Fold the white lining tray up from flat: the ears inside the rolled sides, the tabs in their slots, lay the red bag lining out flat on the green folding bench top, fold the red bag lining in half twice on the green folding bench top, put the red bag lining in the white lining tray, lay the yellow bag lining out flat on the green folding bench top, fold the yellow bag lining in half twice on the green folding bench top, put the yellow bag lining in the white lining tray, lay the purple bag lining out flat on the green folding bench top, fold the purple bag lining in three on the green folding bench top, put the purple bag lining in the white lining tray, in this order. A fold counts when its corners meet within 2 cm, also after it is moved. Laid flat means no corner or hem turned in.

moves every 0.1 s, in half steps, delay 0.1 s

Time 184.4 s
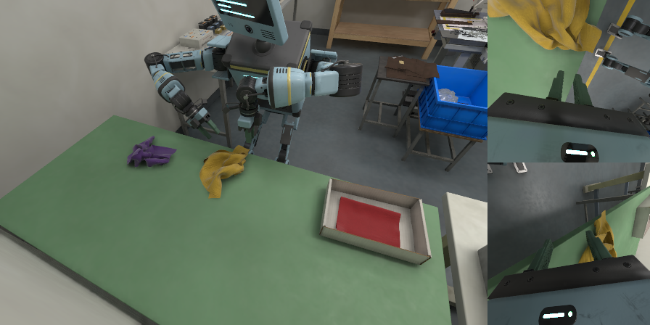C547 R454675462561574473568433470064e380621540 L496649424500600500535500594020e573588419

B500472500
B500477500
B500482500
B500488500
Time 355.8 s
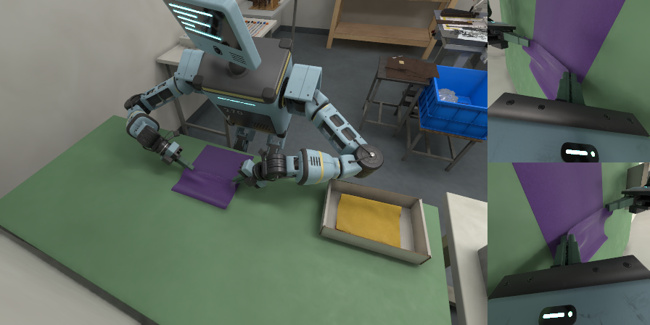C547 R438678411570566474561425475002e362650492 L482677394430566526563575480002e598647384

R505510523498496507500 L505508520493504496500
R504502513 L503502511497502497500
R503498503501500501516 L501498504499502499516
R497496500 L501496499
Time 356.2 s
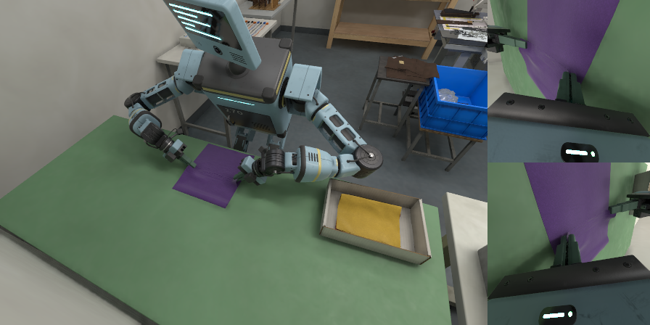C547 R439679414569568475564427476002e362650493 L483678396431568525564573476008e598647384

R492494500 L507492493
R474492505 L523492487
R460488507 L536488480
R457470510 L537472481
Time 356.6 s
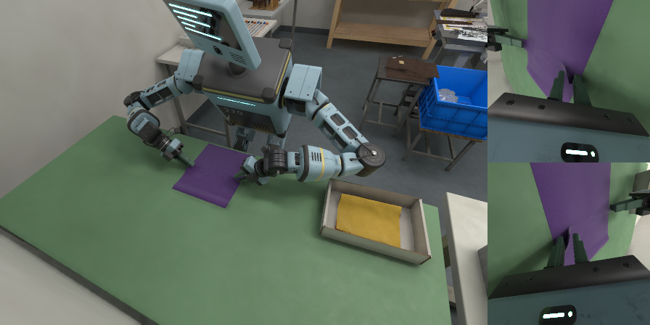C547 R436678414568568475564427476018e361649495 L486677394431568525564573476018e600646385

R464452509 L530452482
R477448505 L520448489
R489456503 L511456495
R496474501 L504474496
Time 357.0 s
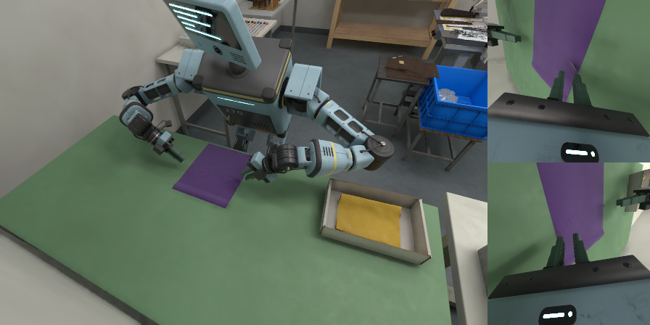C547 R429668416568568475564427476018e359643499 L492666391431568525564573476018e606639387

L501492499
hold
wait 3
R501500501
hold
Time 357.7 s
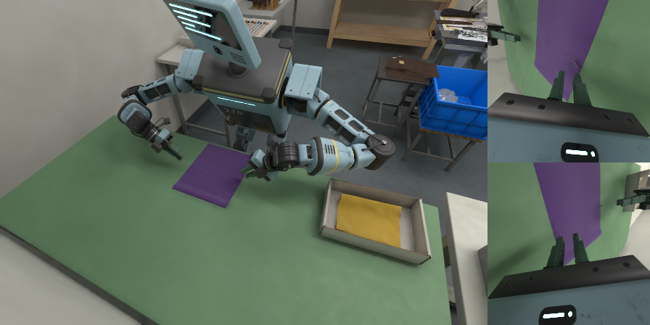C547 R429666416568568475564427476018e359643498 L492665391432568525564573476018e606639387

hold
hold
B496499500
B484497500
B469495500
